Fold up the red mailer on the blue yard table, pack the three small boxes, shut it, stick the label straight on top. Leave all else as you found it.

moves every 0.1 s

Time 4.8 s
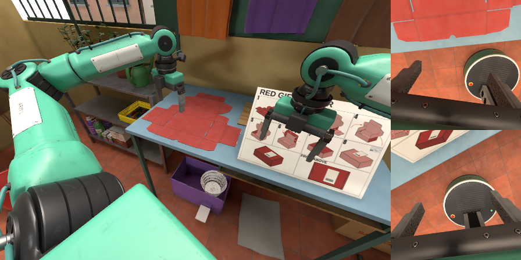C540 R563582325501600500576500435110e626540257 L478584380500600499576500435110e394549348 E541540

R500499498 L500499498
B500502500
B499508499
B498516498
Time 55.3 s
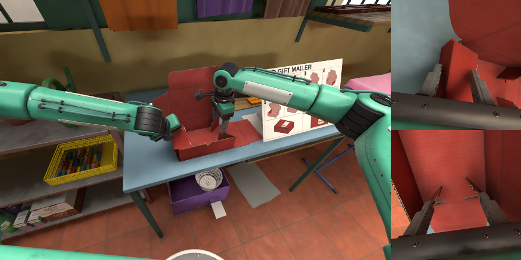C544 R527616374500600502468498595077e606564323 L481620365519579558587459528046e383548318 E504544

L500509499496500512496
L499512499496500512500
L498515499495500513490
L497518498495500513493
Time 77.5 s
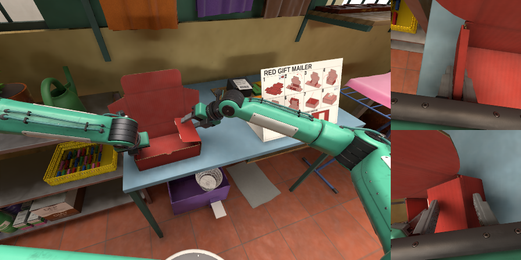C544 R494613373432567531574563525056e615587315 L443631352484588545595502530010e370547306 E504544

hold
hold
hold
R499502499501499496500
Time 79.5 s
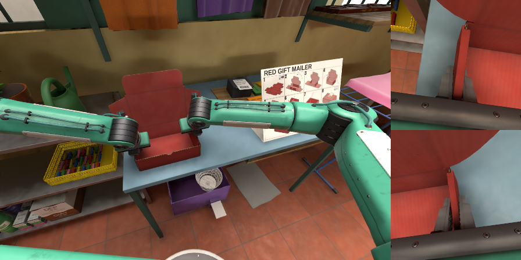C544 R497625373483586549594500533012e597571326 L444631352484588545596502529010e370547306 E504544

hold
R503504498498500499497
hold
hold
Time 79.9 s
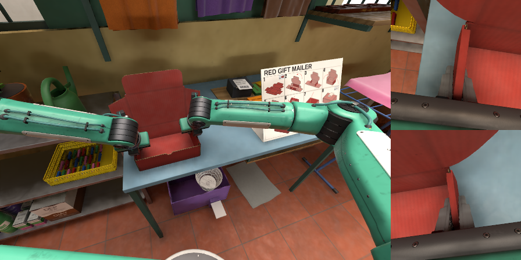C544 R497625373483586548595500533010e597571326 L444631352484588545596502529010e370546306 E504544

R502506498
R502509498
R502512498
R502515498
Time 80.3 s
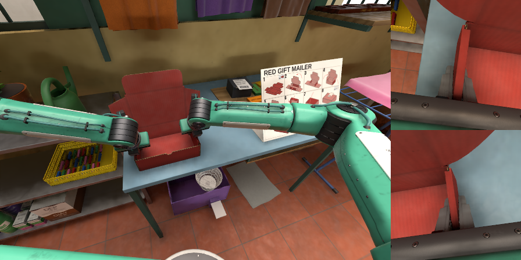C544 R497626372483586548595500532010e597572326 L444631352484588545596502529010e370547306 E504544

R502516499
R502516499
R501516500499499500500
R501519500
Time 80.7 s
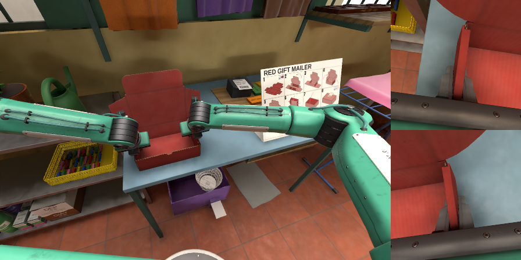C544 R497629373484586548595499532010e597574326 L444631352484588545596502529010e370547306 E504544

R501521500
R501522500
R501522500
R501523501
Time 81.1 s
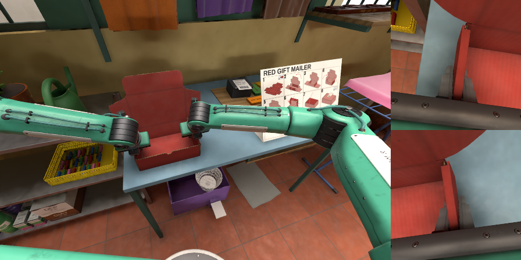C544 R497631373485588546595500532010e596575327 L443631353484588545596502529010e370547307 E504544

hold
hold
R500522502
hold
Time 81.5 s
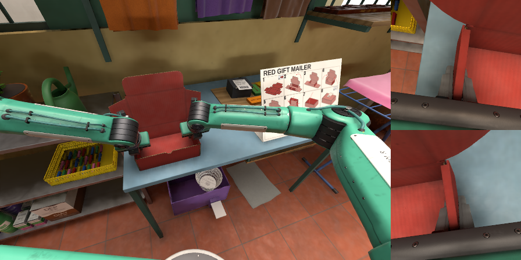C544 R497631373485588544595500532010e596575327 L443631353484588545596502529010e370547307 E504544

hold
R502515500504500501500 L497504500501499502500
R503508498504501501500e505503498 L496504500
R503503498e506501498 L495500500
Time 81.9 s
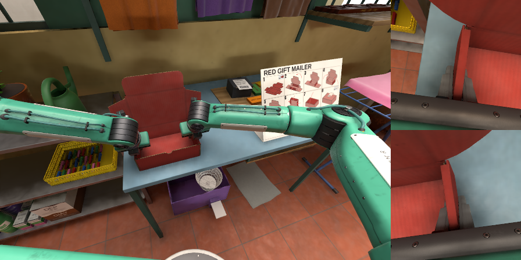C544 R497631372486589544595500532010e596574326 L443631352484588545596502529010e370547306 E504544

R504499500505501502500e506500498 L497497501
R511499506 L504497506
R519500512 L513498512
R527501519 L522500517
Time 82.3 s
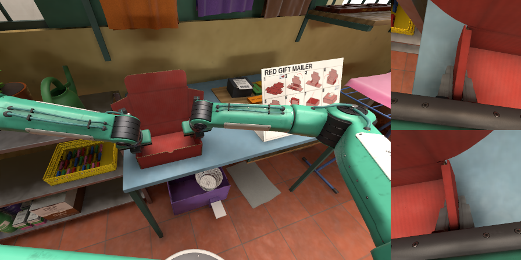C544 R501630373485588545595500531010e599573325 L446630354484587546596502529010e373546308 E504544

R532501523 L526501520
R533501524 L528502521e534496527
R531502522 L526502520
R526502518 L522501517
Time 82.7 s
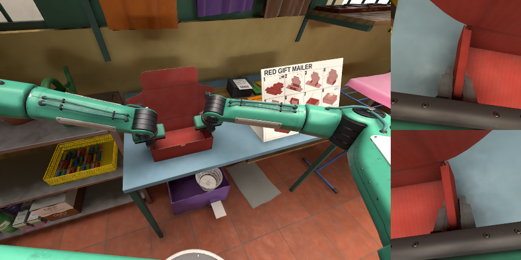C544 R512630382485587546595500531013e606573322 L457631363484588545596502529010e384545318 E504544

R520503513502500501509 L516501512501499502512
R512502508 L508500507
R507500504501500501513 L503498502502498502510
R503493498500499501500 L502492497500499501500
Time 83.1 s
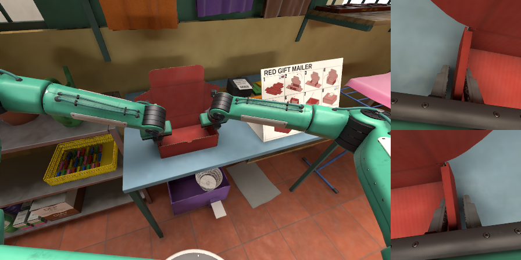C544 R516630385485587547595500531024e609573321 L461631366482587545595503531023e388545321 E504544

R504484494499499500503e504489499 L504482493499500500504
R505469489497500499500 L505470488496500499500
R507460485494500499507 L503462483494500498506e495481491
R511458484490500497500 L500459481490499497500e490479487
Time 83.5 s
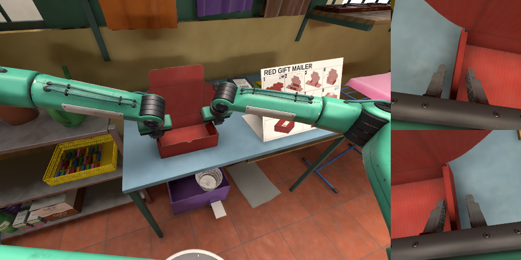C544 R519619381486590542595500531034e612566320 L462620362484590541595503530033e387539318 E504544

R516461486487500496511 L496460480487499496511e487484485
R520468486485500496500 L492467478484499495500e484490484
R524476486484500495510 L488476475484499495511
R525485487485500495500 L487485475486500496500
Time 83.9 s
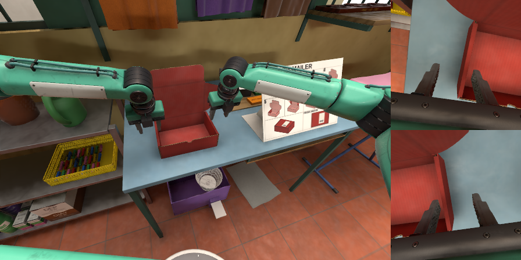C544 R527606376492597524595500531055e613557319 L459606353490597522595503531055e380534311 E504544

R524491488487500496505 L487491476487500496505
R520495491490500497500 L490495481490499497500
R515496493493500498500 L493497487493499498500
R508498496 L496498493
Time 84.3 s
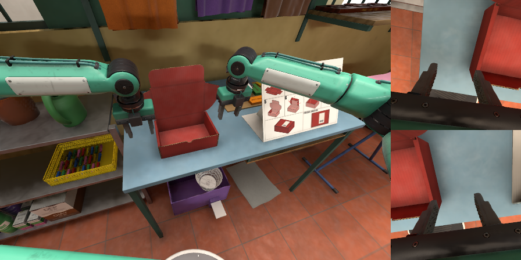C544 R535603372497600509595500531060e616556317 L455603345494600508595503531060e374536306 E504544

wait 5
L501500499
hold
hold
hold
L500500499
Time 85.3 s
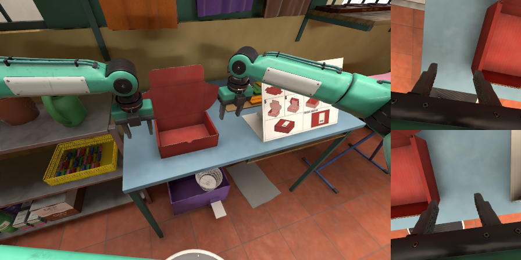C544 R536603372497600508595500531060e616556317 L455604345494600507595503531060e373536306 E504544

hold
R501500499e499497501 Le502497502
Re500496500
Re499496501 Le502495503
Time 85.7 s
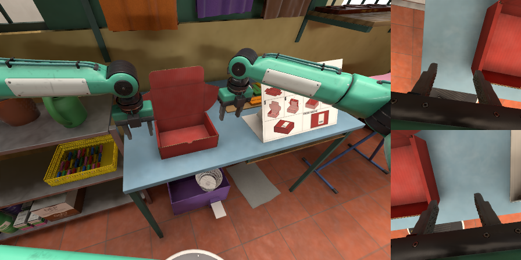C544 R536605372497600508595500531060e616556317 L454605345494600507595503531060e373536306 E504544

hold
R500500499e499496501 Le502494504
Re499495501 Le502494504
Re499493501 L501500499e502492504
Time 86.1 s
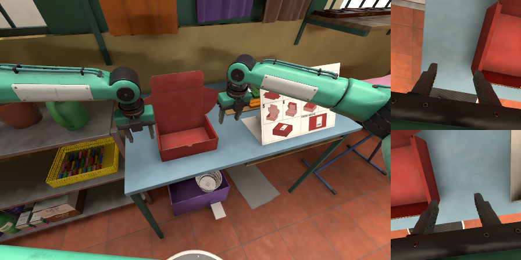C544 R536609372497600508595500531060e616558317 L455610345494600507595503531060e374538306 E504544

Re499495501 L500501499e502493504
Re499493501 Le502491504
Re499493501 Le502491505
Re499492501 Le502491505
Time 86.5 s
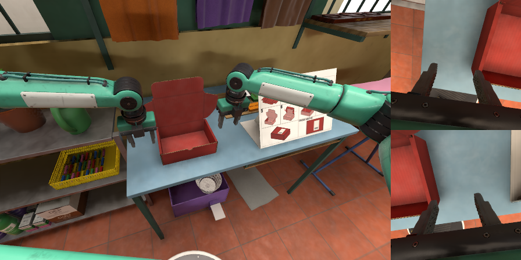C544 R536616372497600508595500531060e616562317 L454617345494600506595503531060e374541308 E504544

Re499491501 Le503490505
Re498492501 L501500499e503490505
Re498492501 Le503490505
Re498492501 Le503491505
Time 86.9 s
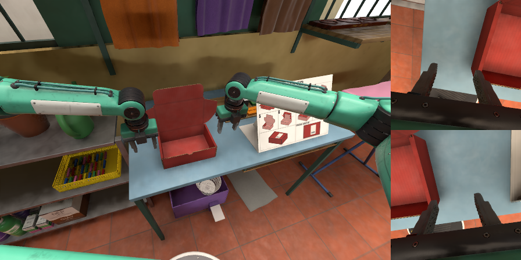C544 R536623372497600508595500531060e616565317 L455624345494600507595503531060e375544309 E504544

Re498493501 Le502492505
Re498492501 Le503490505
Re498492501 Le503490505
Re498491501 Le503491505
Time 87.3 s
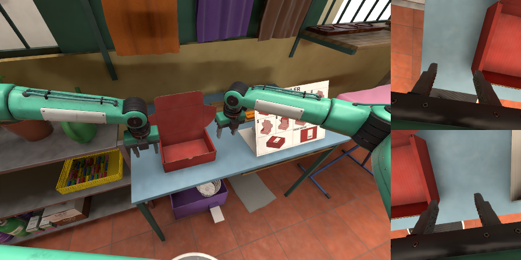C544 R536631372497600508595500531060e616569317 L455632345494600506595504531060e375548311 E504544

Re497491501 Le503491505
Re497491501 Le504490505
Re497492501 Le504491505
Re497492500 L500499500e504491505
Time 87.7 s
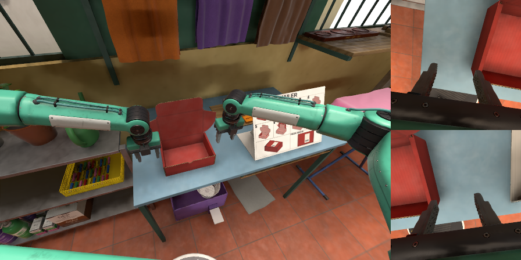C544 R536639372497600508595500531060e616573317 L454639345494600506595504531060e376551312 E504544

Re497491500 Le504490505
Re497490500 Le504490505
Re496490500 Le505490505
Re496490500 Le505489505
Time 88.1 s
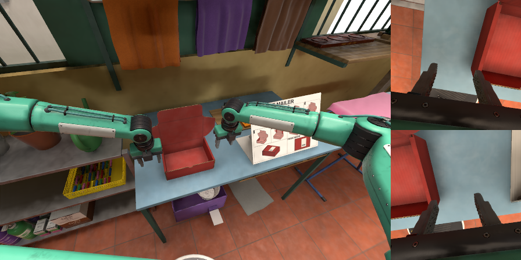C544 R535648372497600508595500531060e615578317 L454649345494600506595504531060e378556314 E504544

Re496490500 Le505489505
R501500498e496490500 Le505490505
Re495489500 Le506490505
Re495489500 L501499499e506490505
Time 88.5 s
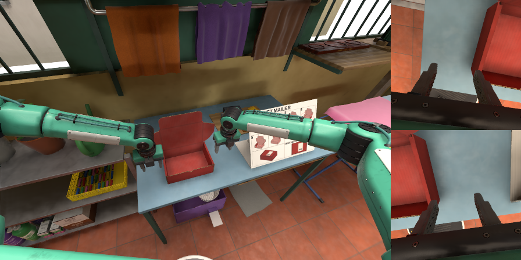C544 R536658372497600508595500531060e614583317 L454658345494600506595504531060e379561316 E504544

Re494489500 Le506489505
Re494489500 Le506489505
Re494490500 Le506490504
Re495492500 Le505492504
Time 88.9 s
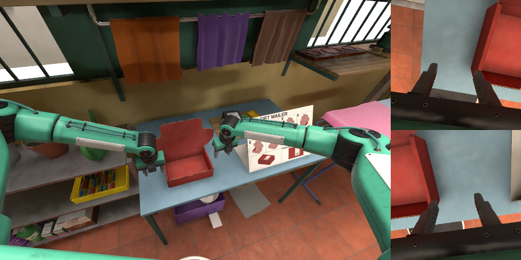C544 R536668372497600508595500531060e612588316 L455668345494600506595504531060e381566318 E504544

R501498499e496494500 Le504494503
Re496495500 Le504495502
Re496494501 Le504494502
Re496495501 L500498499e504495502
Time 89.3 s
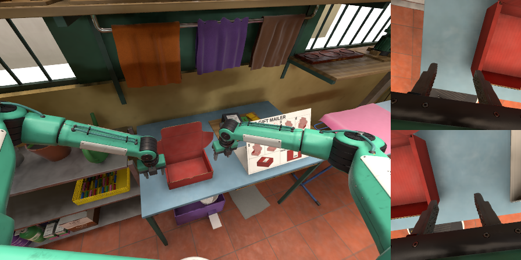C544 R536672372497600508595500531060e611589316 L454673344494600506595504531060e383568318 E504544

Re496496501 Le503496502
Re496497500 Le503497502
L501498499
R500498499e497499501 Le502498501
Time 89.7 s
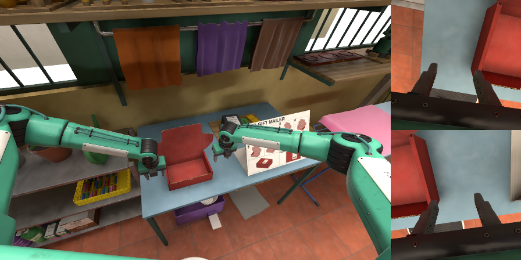C544 R536675372497600508595500531060e610591316 L455676345494600506595504531060e384570319 E504544

Re497499501
hold
hold
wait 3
R501499498
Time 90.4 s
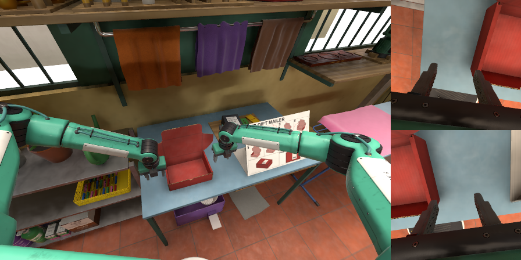C544 R536676372497600508595500531060e610591316 L455676345494600506595504531060e384570319 E504544

L501499500500501500500 B500499501
R502499498500501500500 B500498503
R502499498 L501499500 B501497504
R503499498500501500500 L501499500500501500500 B501497505
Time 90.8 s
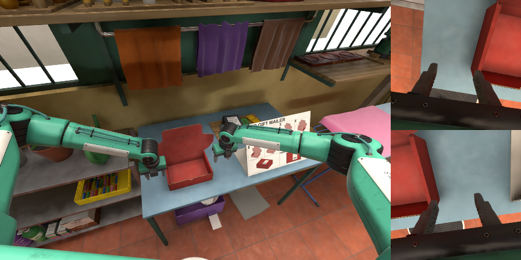C544 R536676371497600508595500530060e611591316 L455676345494600506595503530060e384570319 E504544

R503499498500501500500 L502499501 B500496505
R503499497 L502499501500501500500 B500496506
R503498496500502500500 L502498500500501500500 B501495507
R504499496 L502498501500502500500 B501495508
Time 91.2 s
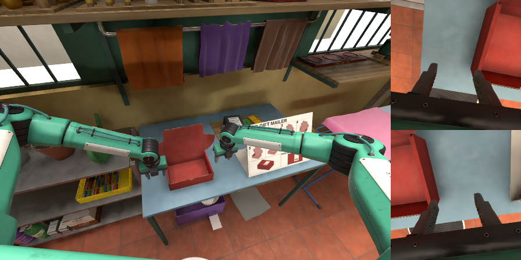C544 R537676371497600508596500529060e612591315 L455676346495600506596503528060e385570320 E504544

R504499497500502500500 L502499503 B500494509
R504499496500502500500 L503499503501502500500 B501493510
R504498495501502500500 L503499502501502500500 B501493511
R505499496500502500500 L504499502500503500500 B501493512
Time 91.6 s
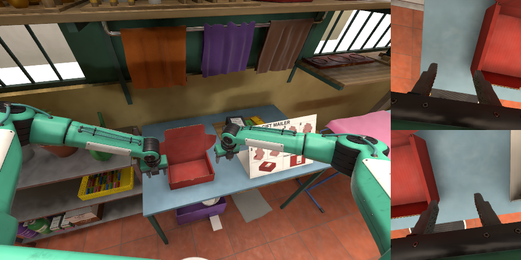C544 R539676369498600509597500526060e613591314 L456676347495600507597503526060e385570320 E504544

R505500496500503500500 L503499502500503500500 B501492512
R505499495500503500500 L503499502500503500500 B501491513
R506499494500503500500 L504499503500502500500 B501490514
R506499494500503500500 L505499503500503500500 B501490515
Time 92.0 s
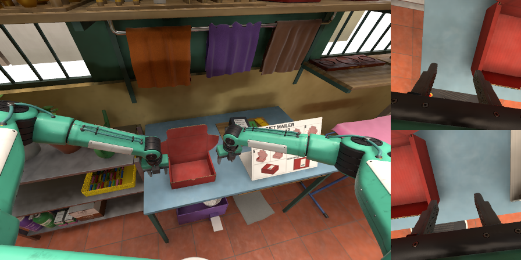C544 R541676368498600508598500522060e616591313 L458676348495600507598503522060e387570321 E504544

R506499494500503500500 L505499503500503500500 B501490516
R506499494500503500500 L504499504500503500500 B501490516
R506499494500503500500 L504499504500503500500 B502489517
R507499494500503500500 L505499503500504500500 B502488518
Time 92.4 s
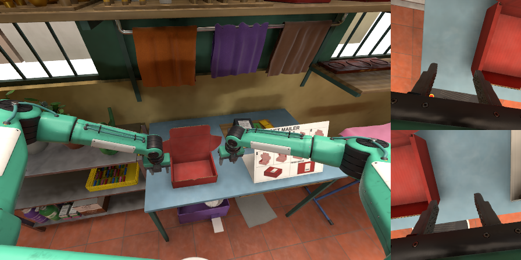C544 R543676366498600509598500518060e618591311 L459676351495600507598503517060e389570322 E504544

R507499493500504500500 L505499504500504500500 B502487519
R507499492500504500500 L505499504501504500500 B501487519
R507499492500504500500 L506498503501504500500 B502487520
R507499492500504500500 L506499503500504500500 B502487520
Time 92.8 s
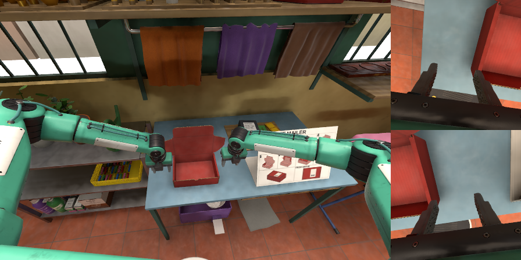C544 R546676363499600509599500512060e621591309 L461676352496600508599503511060e390570323 E504544

R506499492500504500500 L505499505500504500500 B502486521
R507500492500504500500 L506500505500504500500 B501486521
R508499491500504500500 L506499504500504500500 B502485522
R508499490500504500500e505497497 L507499503500504500500e510498505 B502485522
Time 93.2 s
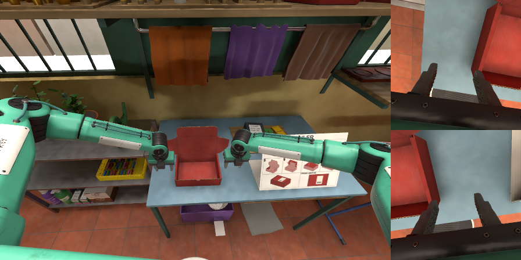C544 R549676360499600509600500506060e624591307 L464676355496600508600503506060e393570325 E504544

R507499491500505500500 L507499504500505500500 B502485523
R507499491500505500500 L507499505500505500500 B502485524
R506499490500505500500 L506499504500504500500 B502484524
R507499490500505499500 L507499504500504500500 B502484524
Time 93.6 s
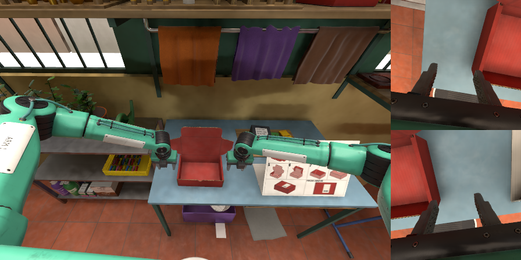C544 R552676357500600509600500499060e627590305 L466677357497600508600503499060e396570326 E504544

R508499490500505500500 L508499504500505500500 B502484525
R507499490500505500500 L508499504501505500500 B503484525
R506499489500505500500 L508499504501505500500 B502483525
R506499489500505500500 L508499504500505500500 B502483525
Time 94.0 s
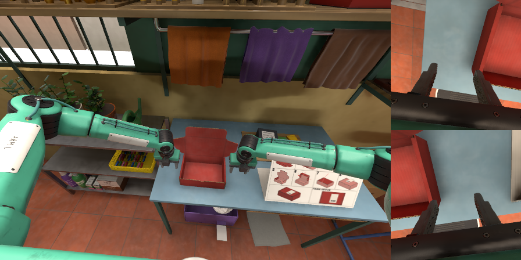C544 R555676353501600509600500492060e630591302 L470677359497600508600503492060e399570328 E504544

R507499489500505500500 L508499504500505500500 B502483526
R506499488500504500500 L508498503500505500500 B503483526
R506500489500505500500 L508499503500505500500 B502483526
R506500488500505500500 L508499504500505500500 B502483526
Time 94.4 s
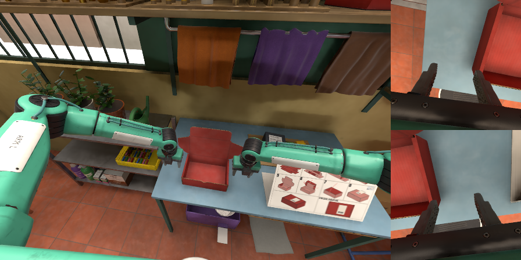C544 R558676349501600509599500485060e634591299 L473676361498600508599503485060e402571329 E504544

R505499488500505500500 L509499503500505500500 B502482526
R505498488500505500500 L509499503500506500500 B503482527
R506499488500505500500 L509499503500506500500 B503483527
R505500488500505499500 L508499503500505500500 B502483526
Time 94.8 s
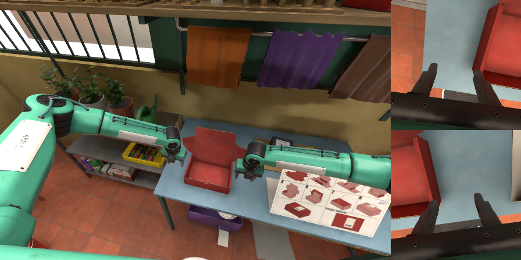C544 R560676344501600509597501478060e636591296 L477676363498600508597504476060e404571331 E504544

R504499488500505499500 L508500503500505500500e511501504 B502482526
R504499487500506500500 L508499501501505500500e511501504 B502482526
R505499487500506500500 L509498502501505500500e509501503 B503483526
R505500487500505500500 L509499502500505500500e509502503 B502483526
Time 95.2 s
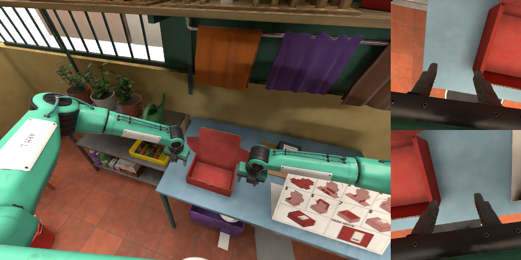C544 R562676339503600508595500470060e639591293 L480676364499600509595504470060e408571332 E504544

R503499488500505500500e504498496 L508500502500505499500e509502504 B502483526
R503499488500505500500 L508500502500505500500 B502483526
R502498488500505500500 L508498501500505500500 B503483526
R503500487500505500500 L509499501500505500500 B503483525
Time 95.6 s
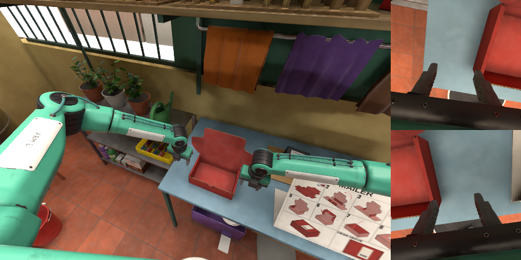C544 R564676335503600508593500463060e641591291 L484676366500600508593504463060e411571333 E504544

R503499488500505500500 L509499501500505500500 B502484525
R502499488500504500500 L509499501500505500500 B502484525
R502499488500504500500 L507499500500505500500 B502484524
R502499488500505500500 L507499500500504500500 B502484524
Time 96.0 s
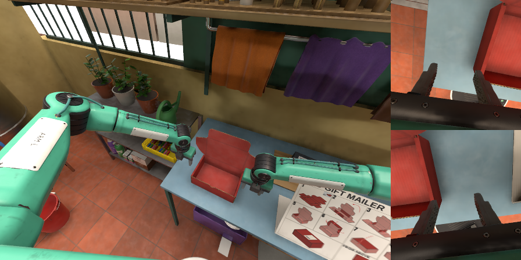C544 R565676330503600508590500457060e643591288 L488676366500600508590504456060e414572334 E504544

R502499488500505500500 L508499501500504500500 B502485523
R501499488500504499500 L508499501501505499500 B502485523
R501499489500504499500 L508499500501505499500 B502485522
R500499489500505500500 L507499500500504500500 B502485522
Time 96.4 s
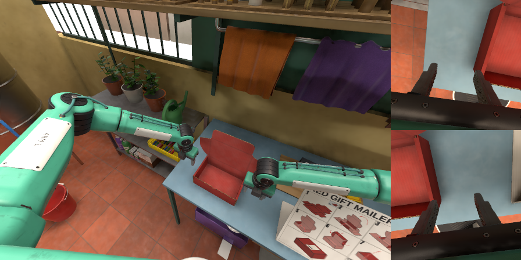C544 R566676325505600508587500451060e645592286 L491676367501600509587503450060e417572334 E504544

R500499489500505500500 L507499500500504500500 B502486522
R501499489500504500500 L507499500500504500500 B502486521
R500499490500504500500 L507499499500504500500 B502486520
R500499490500504500500 L506499499500504500500 B502487520
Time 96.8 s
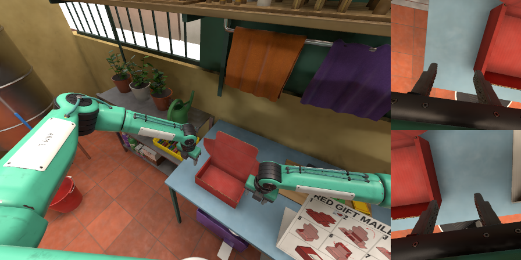C544 R566676321505600507584500445060e646592283 L495676368501600508584503445060e420573335 E504544

R500499490500503500500 L506499499500504500500 B501488520
R500499490500503500500e501498499 L506499499500503500500e508499502 B501488518
R499499490500504500500 L506499499500503500500 B501488517
R500499491500504500500 L506499499500504500500 B502489517
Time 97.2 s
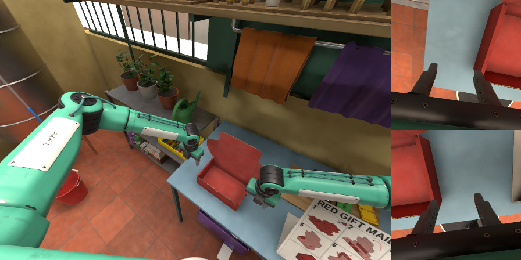C544 R567676318505600507581500441060e647592282 L498676368502600508581503441060e422573336 E504544

R500500492500503500500 L505499500500503500500 B502489517
R499499493500503499500 L504499499500503500500 B502490516
R498499492500503499500 L504499499500503500500 B501490515
R498499492500502500500 L504499498501503499500 B501491514
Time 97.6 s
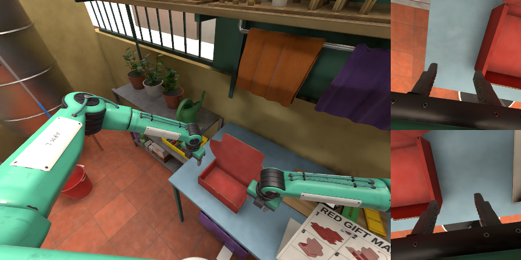C544 R567676315506600507578500437060e647593281 L500676368502600508578503437060e424573336 E504544

R499499492500502500500 L504499498501502499500 B501491513
R500499493500503500500 L504499498500502500500 B501492512
R499499494 L503500499500503500500 B501492512
R499499494500502500500 L503500499 B501493511
